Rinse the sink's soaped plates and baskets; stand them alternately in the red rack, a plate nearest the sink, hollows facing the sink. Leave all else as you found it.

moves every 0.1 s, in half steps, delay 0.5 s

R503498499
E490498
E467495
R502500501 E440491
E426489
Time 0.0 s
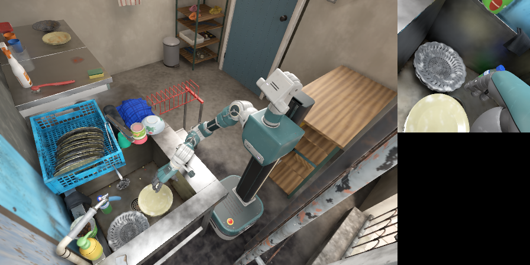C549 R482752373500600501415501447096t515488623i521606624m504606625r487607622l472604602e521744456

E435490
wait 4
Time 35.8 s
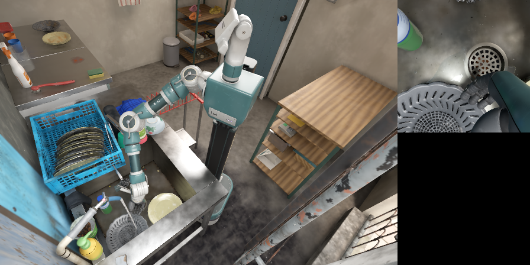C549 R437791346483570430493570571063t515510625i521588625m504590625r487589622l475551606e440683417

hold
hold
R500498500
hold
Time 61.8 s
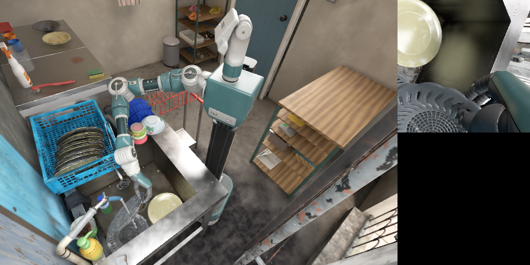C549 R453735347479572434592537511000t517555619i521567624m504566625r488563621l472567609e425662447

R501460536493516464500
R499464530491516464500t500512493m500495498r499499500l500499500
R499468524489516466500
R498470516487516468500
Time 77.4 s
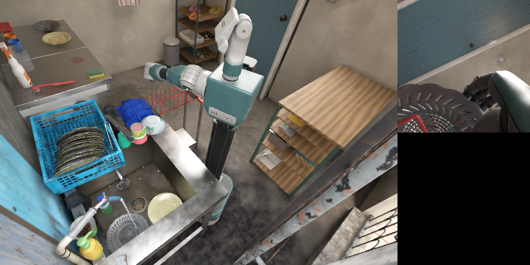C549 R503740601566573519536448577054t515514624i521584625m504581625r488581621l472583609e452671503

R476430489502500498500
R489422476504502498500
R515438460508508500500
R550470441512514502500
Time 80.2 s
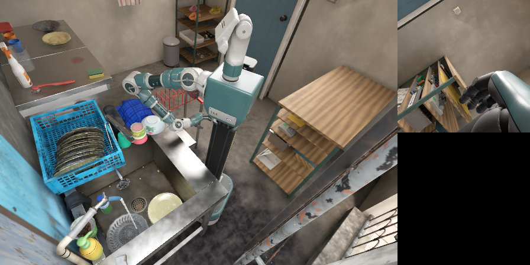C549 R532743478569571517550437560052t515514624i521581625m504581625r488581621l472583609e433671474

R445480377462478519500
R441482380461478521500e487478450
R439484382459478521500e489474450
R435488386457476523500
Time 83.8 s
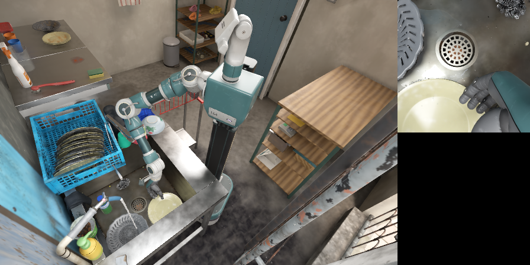C549 R469789373547575453432564534052t515514624i521581625m504581625r488581621l472583609e433679435

hold
hold
hold
hold
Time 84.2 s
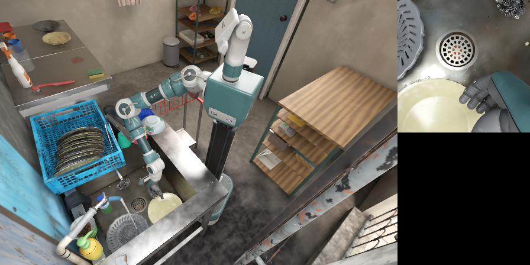C549 R469789373547575453432564534052t515514624i521581625m504581625r488581621l472583609e433679435

hold
hold
hold
hold
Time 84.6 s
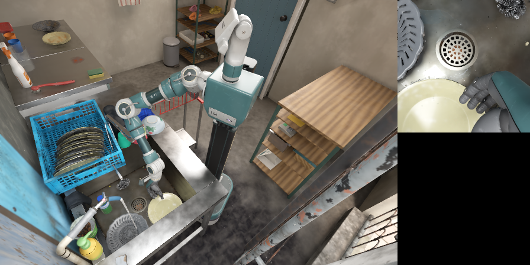C549 R469789373547575453432564534052t515514624i521581625m504581625r488581621l472583609e433679435

hold
hold
hold
hold
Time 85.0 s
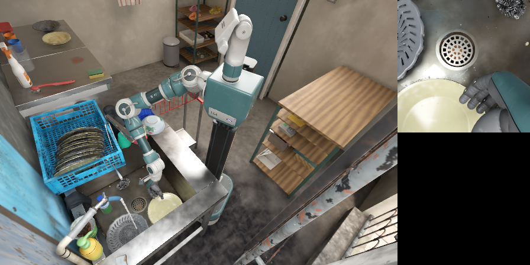C549 R469789373547575453432564534052t515514624i521581625m504581625r488581621l472583609e433679435

hold
hold
hold
hold
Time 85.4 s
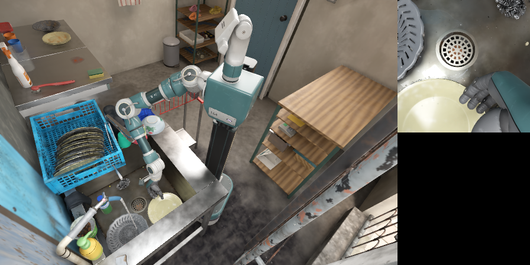C549 R469789373547575453432564534052t515514624i521581625m504581625r488581621l472583609e433679435

hold
hold
hold
hold
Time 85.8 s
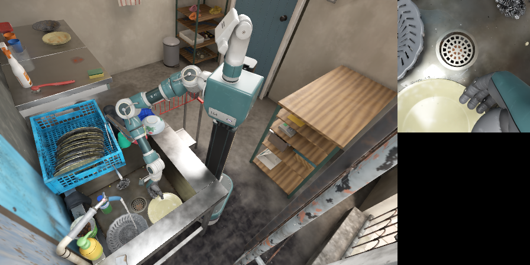C549 R469789373547575453432564534052t515514624i521581625m504581625r488581621l472583609e433679435

hold
hold
hold
hold
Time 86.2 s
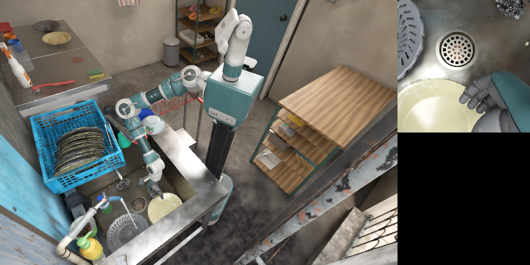C549 R469789373547575453432564534052t515514624i521581625m504581625r488581621l472583609e433679435

hold
hold
hold
hold
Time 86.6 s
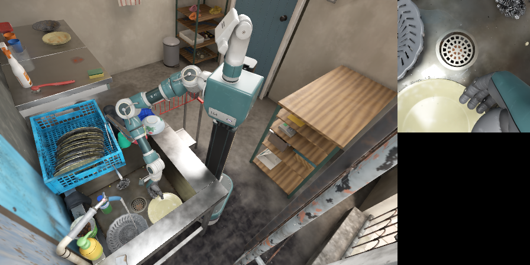C549 R469789373547575453432564534052t515514624i521581625m504581625r488581621l472583609e433679435

hold
hold
hold
hold
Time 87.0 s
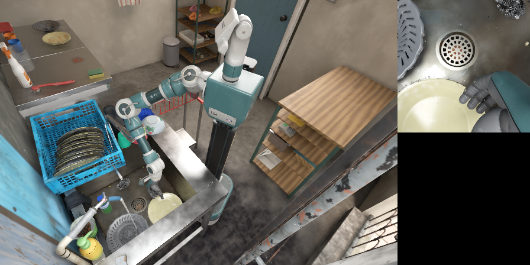C549 R469789373547575453432564534052t515514624i521581625m504581625r488581621l472583609e433679435

R500502504500506504500
R496504506502514508500
R492510512504524512500
R490516516506534516500
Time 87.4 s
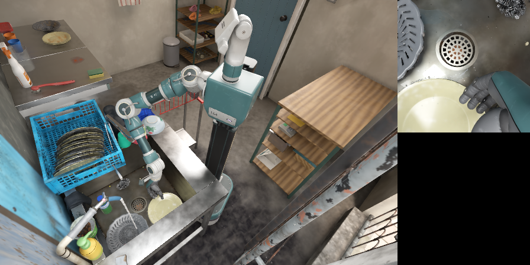C549 R469789373547575453432564534052t515514624i521581625m504581625r488581621l472583609e433679435

R488520518509540520500
R488522518509540520500
R490528512506532516500
R494534508504522512500
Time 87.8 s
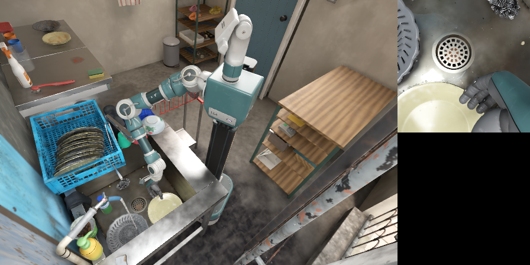C549 R468789374541577451432562539052t515514624i521581625m504581625r488581621l472583609e433680435

R500538502502512506500
R504538498
R504528498
R504516498
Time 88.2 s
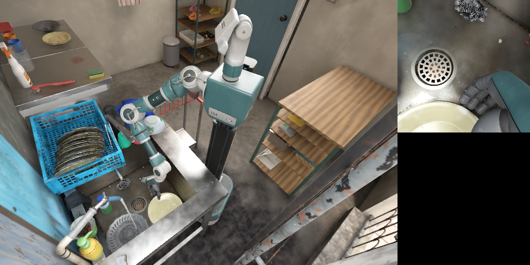C549 R465794377517583448438550560052t515514624i521581625m504581625r488581621l472583609e437686434

R502506500
hold
hold
Ri500505500m500506500r500506500l499493501
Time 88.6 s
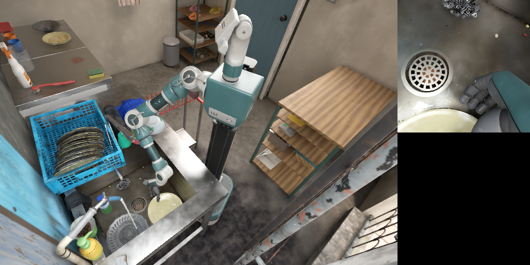C549 R464802377510585448441547566052t515514624i521581625m504581625r488581621l472583609e442692431

hold
Rl499493501
Rr500502500l500493500
Rl500493500
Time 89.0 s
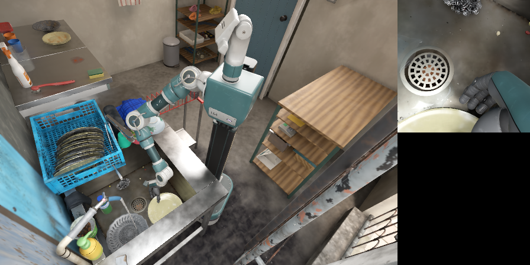C549 R464803377510585448441547566052t515514624i521581625m504581625r488581621l472583609e443693431

Rl500493500
Rl500493500
Rl500493499
R502500502l501493499
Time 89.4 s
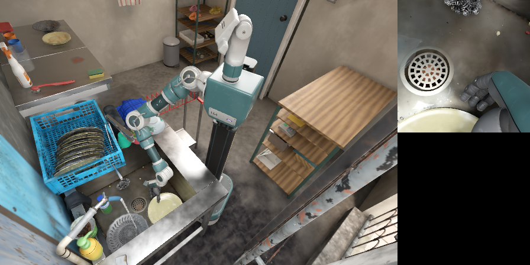C549 R464803377510585448441547566057t515514624i521585625m504587625r488587621l471575611e443693431

Rl502494499
Rl502494499
Rl502494498
Rl502494498
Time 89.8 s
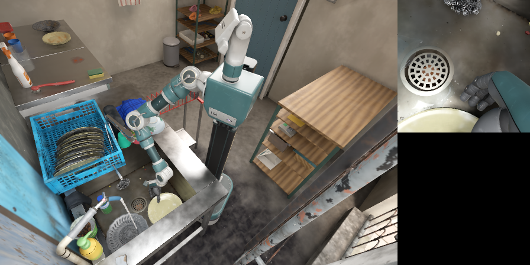C549 R464803377510585448441547566057t515514624i521585625m504587625r488587621l471566610e443693431

R502498500l502494498
R502496498l503495498
R502490498498500502500l503495498
R504482498494498500500
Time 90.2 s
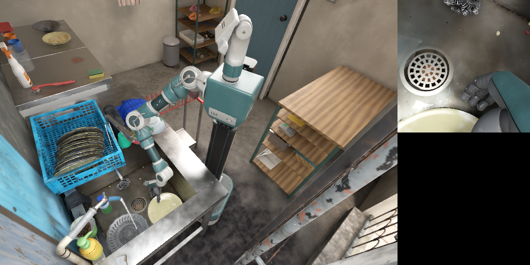C549 R464803377510585448441547566057t515514624i521585625m504587625r488587621l473558609e443693431

R506478496492496498500
R506476494490494496500
R506476494488490492500e480478515
R506476492488484486500
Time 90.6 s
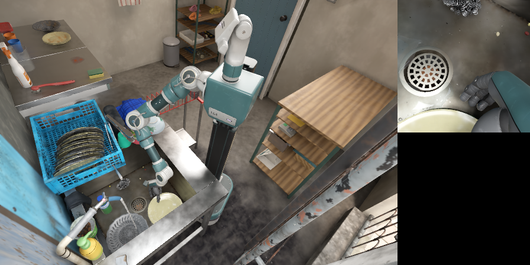C549 R464803378510585448441547565057t515514624i521585625m504587625r488587621l474554607e443693431

R508478490486478482500
R510478490485474478500
R512480488485466474500
R512482486485462472500
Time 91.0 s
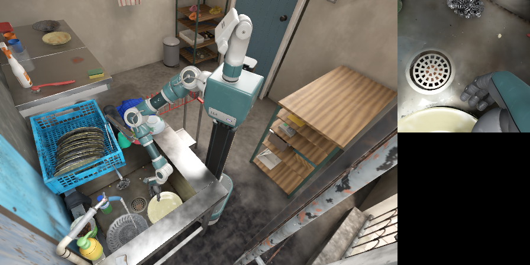C549 R464799377513582444439551561057t515514624i521586625m504587625r488587621l476553607e441691434

R510484486487468476500
R508488490492478482500l500499500
R506494494496488492500
hold
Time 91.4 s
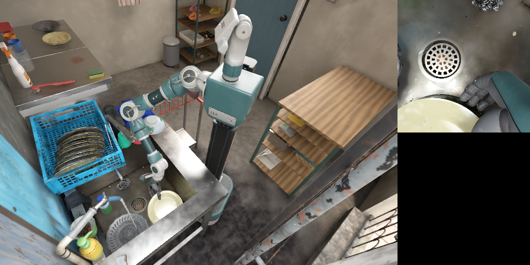C549 R466794376533573440438564545058t515514624i521586625m504587625r488587621l476552607e436685438

R504498498
hold
Rt500503500i500497500m500498500r500498500l498506502
Rt500505500i500494500m500495500r500495500
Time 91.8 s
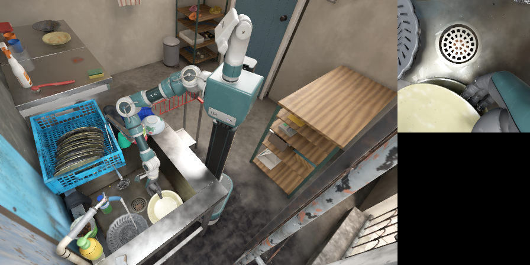C549 R468792374555562444441576528058t515514624i521586625m504587625r488587621l475551607e432679439

Rr500495500
R504502500500502500500t500504500i500494500m500495500r500495500
R504502502t500504500i500495500m500495500r500495500
R504502502500502500500i500500501m500495500r500495500l501500500
